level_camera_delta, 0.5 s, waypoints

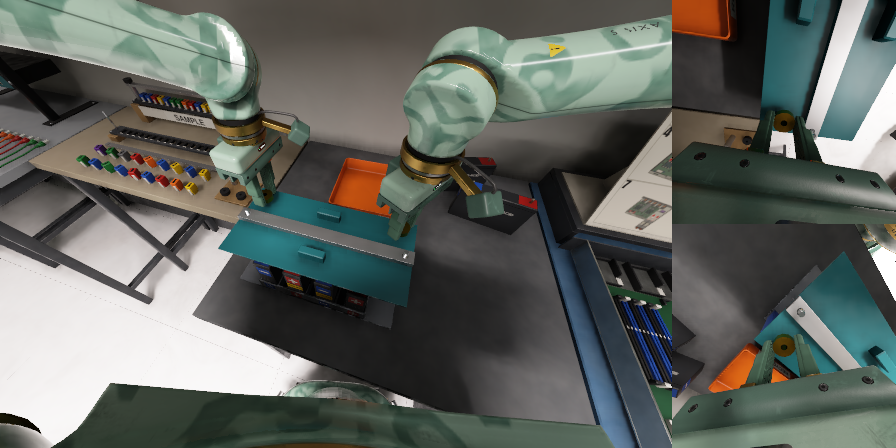R 111 302 223, 0 100 -1, -75 -1 -66, 29. L -136 306 303, -2 100 -1, -37 -2 -93, 27. Base. Head 4 53. Camera 454, 0 80 60, 100 0 0

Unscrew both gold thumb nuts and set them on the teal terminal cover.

R500513507501503500471 L505512506501503499473 B500500500
